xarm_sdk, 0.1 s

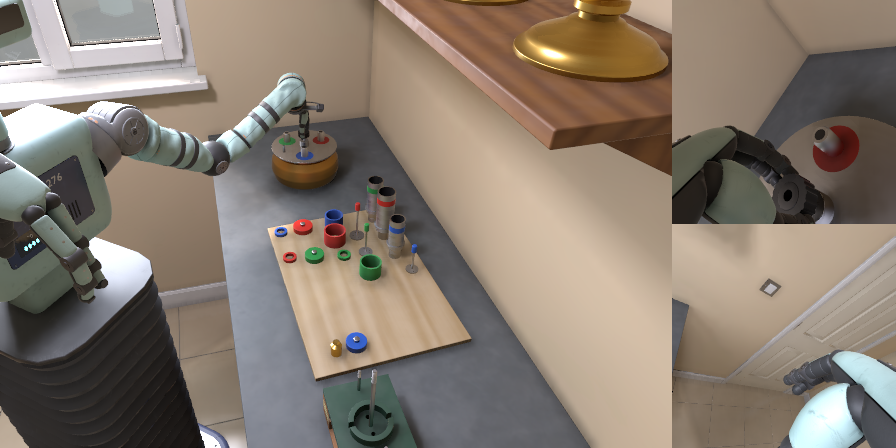R 496 -261 632, 0 0 -100, 100 0 0, 81, tips 13 -10 103, 18 89 104, 3 90 105. L 159 804 159, 3 -2 -100, 37 -93 3, 27, tips 12 -19 104, 20 -59 105, 6 -59 105. Base. Camera 841 -446 920, -33 71 -62, 91 42 0
right.set_servo_cartesian([496.1, -261.0, 632.2, 179.9, 0.1, 89.9])
right.set_gripper_position(850)
right.move_thumb(12.6, -10.3, 103.3)
right.move_index(17.8, 89.0, 104.3)
right.move_middle(3.4, 89.6, 105.3)
left.set_servo_cartesian([158.6, 804.5, 158.6, 178.2, -1.2, 21.7])
left.set_gripper_position(284)
left.move_thumb(11.7, -19.2, 104.4)
left.move_index(20.1, -58.9, 105.2)
left.move_middle(5.5, -58.8, 105.1)
base.move(0.0, 0.0, 0.0)

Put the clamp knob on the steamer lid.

right.set_servo_cartesian([496.3, -260.8, 632.1, 179.9, 0.1, 90.0])
left.set_servo_cartesian([158.9, 804.8, 153.9, 178.2, -1.2, 21.7])
left.set_gripper_position(128)
left.move_thumb(13.4, -32.3, 101.7)
left.move_index(19.1, -51.3, 103.4)
left.move_middle(5.8, -52.4, 103.1)
base.move(0.0, -0.1, 0.0)
